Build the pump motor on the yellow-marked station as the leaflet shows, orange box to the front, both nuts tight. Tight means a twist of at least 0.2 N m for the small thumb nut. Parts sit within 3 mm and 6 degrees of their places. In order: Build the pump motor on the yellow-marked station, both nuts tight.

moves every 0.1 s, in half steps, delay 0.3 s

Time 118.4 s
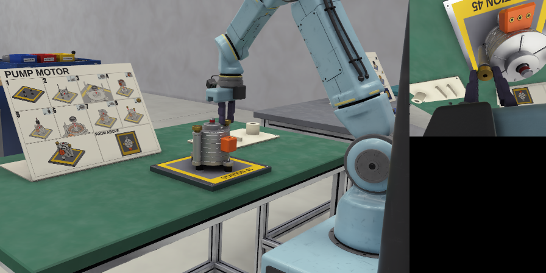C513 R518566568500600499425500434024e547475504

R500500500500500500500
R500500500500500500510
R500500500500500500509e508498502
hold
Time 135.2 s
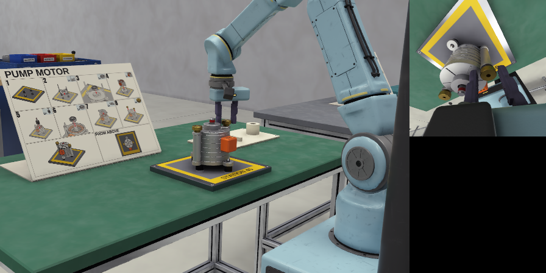C513 R512567564501600499588500547033e560474514

R515500497500396500500
R515500499500398500500
R516500503500398500500
R515500505500396500500
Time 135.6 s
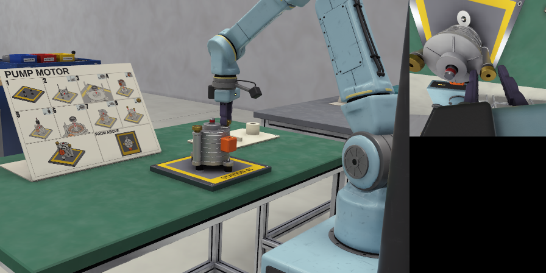C513 R514567562501600499527500596033e566473516

R513500507498402500500
R508500508498416500500
R504500511500432500497
R499500506500464500500
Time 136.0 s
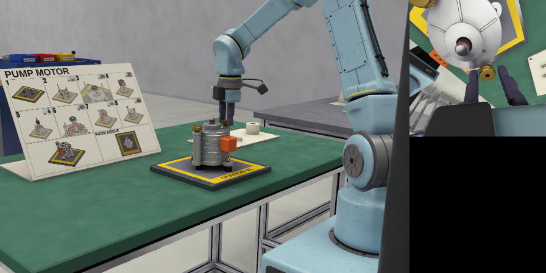C513 R517566563501600500450500587033e571473518

R495500503500490500488
hold
hold
hold
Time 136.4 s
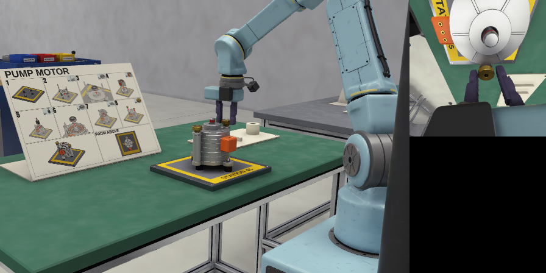C513 R518566564501600500415501553030e574474521

R500500500500504500492
R498500500500524500500
R497500497500550500500
R493500494500578500500
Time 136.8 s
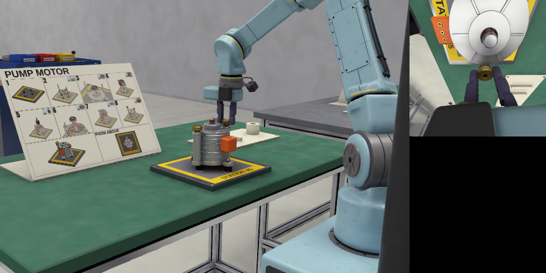C513 R518566565501600500415501553024e573474521

R491500494500596500500
R489500495502604500500
R488500497502606500500
R488500499502604500500
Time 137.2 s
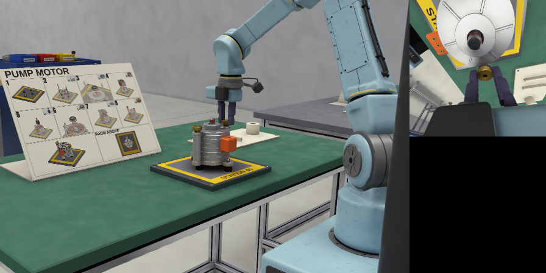C513 R517566564501600499439501579024e571474519

R487500501500604500500
R489500504500606500500
R489500506500606500500
R490500508500606500500e484504499
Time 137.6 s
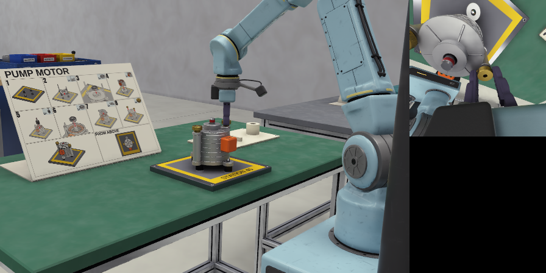C513 R515567563501600499514501599024e566473516

R492500508500606500500
R494500511500606500500
R495500511500604500500
R497500512500604500500
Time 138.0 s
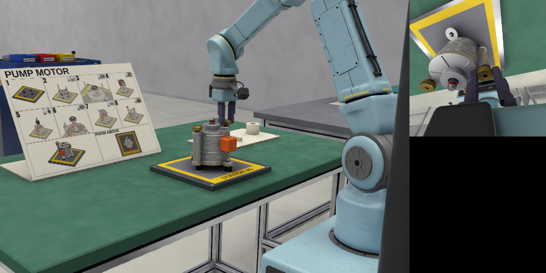C513 R513567564501600499581500558024e562474515

R500500510502606500500
R502500511500604500500
R504500509500604500500
R507500508500604500500
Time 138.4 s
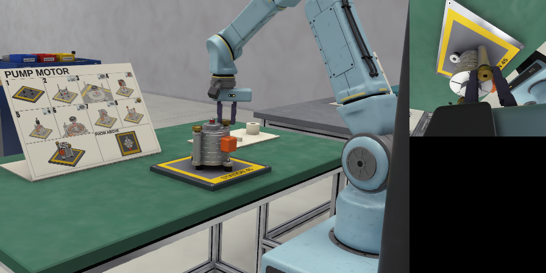C513 R512567567500600499598499482024e558474513

R507500506500606500500
R509500504500606500500
R510500502500602500500
R508500502500588500500
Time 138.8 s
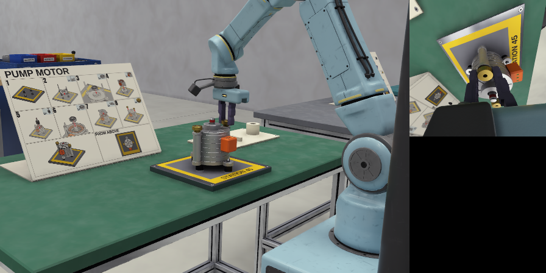C513 R514567569500600499555499417024e554475511

R506500499500566500500
R504500501502538500500
hold
hold
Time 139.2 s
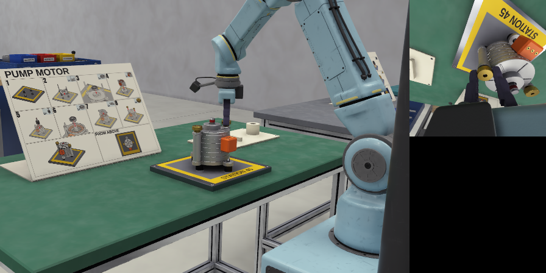C513 R516567569501600499486499401024e550475508

hold
hold
R500500500500502500510
R500500500500502500508
hold
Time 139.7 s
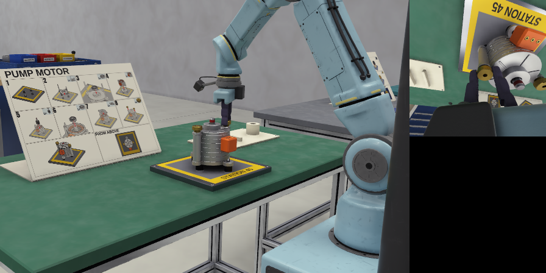C513 R516567569500600500470500405024e550475507

hold
hold
hold
R502482502
R502462502500500500505
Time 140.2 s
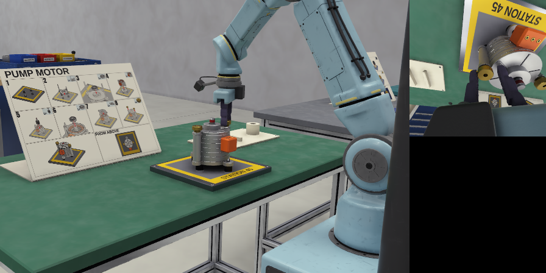C513 R516567569500600500469500405032e550475507

R507436497
R511420488500500500519
R521422472
R527434461500500500516
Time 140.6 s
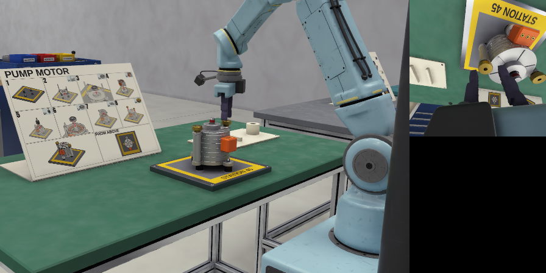C513 R517561569500600500469500405037e551474506

R526452465
R520466476
R509484488
hold
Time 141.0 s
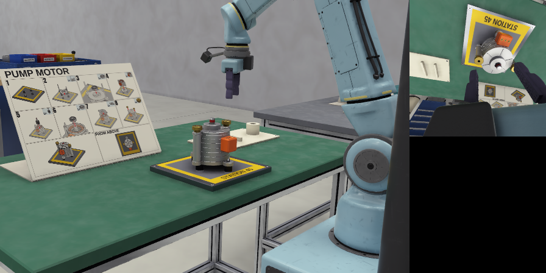C513 R521545563500600500470500405060e560468498

hold
R500502502
hold
hold
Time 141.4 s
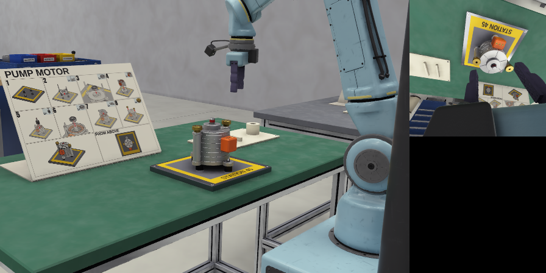C513 R523542561500600500469500405060e565467494

hold
hold
hold
hold
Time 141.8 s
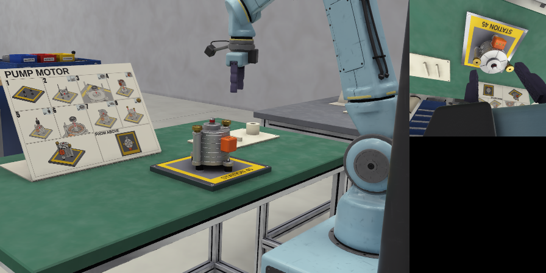C513 R523542561500600500469500405060e564467495

hold
hold
hold
hold
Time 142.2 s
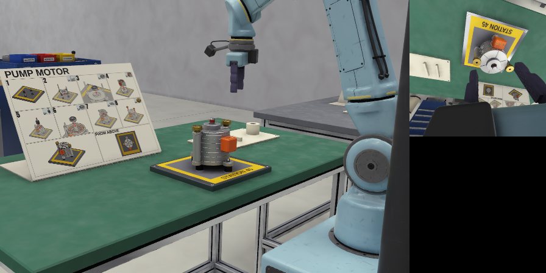C513 R523542561500600500469500405060e564467495

done
